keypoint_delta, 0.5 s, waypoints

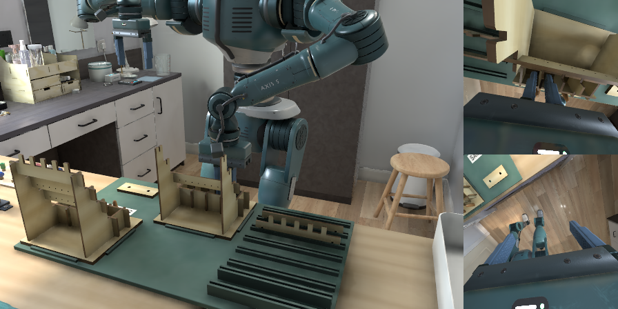R -283 175 1148, 0 100 0, -79 0 61, 110. L -18 419 811, 0 100 -1, -93 0 38, 17. Base. Camera 487, 0 38 93, 100 1 0

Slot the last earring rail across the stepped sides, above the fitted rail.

L511448497499500503496500497 B500500500
